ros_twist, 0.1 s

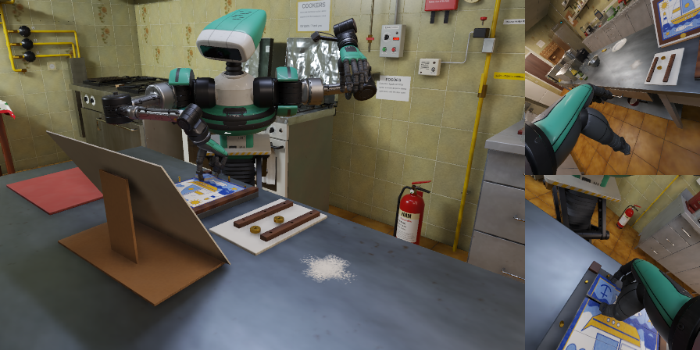R 421 -74 40, 4 -13 -99, -68 72 -13, 30, tips 17 15 124, 16 75 125, 6 45 63, -10 43 56, -22 41 51. L 379 366 307, 16 0 -99, -99 0 -16, 96, tips 15 12 123, 21 -106 124, 4 -106 125, -13 -107 122, -28 -104 102. Base. Camera 1627 68 468, -94 2 -34, 3 100 -1

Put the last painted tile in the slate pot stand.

right_twist: {linear: {x: -0.009, y: 0.005, z: 0.010}, angular: {x: 0.00, y: 0.00, z: 0.00}}
right_gripper: {position: 0.029}
right_thumb: {thumb_x: 0.010, thumb_y: -0.041, thumb_z: 0.000}
right_index: {index_x: 0.000, index_y: 0.050, index_z: 0.000}
right_middle: {middle_x: 0.000, middle_y: 0.000, middle_z: 0.000}
right_ring: {ring_x: 0.000, ring_y: 0.000, ring_z: 0.000}
right_little: {little_x: 0.000, little_y: 0.000, little_z: 0.000}
left_twist: {linear: {x: 0.000, y: 0.000, z: 0.000}, angular: {x: 0.00, y: 0.00, z: 0.00}}
left_gripper: {position: 0.096}
left_thumb: {thumb_x: 0.000, thumb_y: 0.000, thumb_z: 0.000}
left_index: {index_x: 0.000, index_y: 0.000, index_z: 0.000}
left_middle: {middle_x: 0.000, middle_y: 0.000, middle_z: 0.000}
left_ring: {ring_x: 0.000, ring_y: 0.000, ring_z: 0.000}
left_little: {little_x: 0.000, little_y: 0.000, little_z: 0.000}
cmd_vel: {linear: {x: 0.000, y: 0.000}, angular: {z: 0.00}}
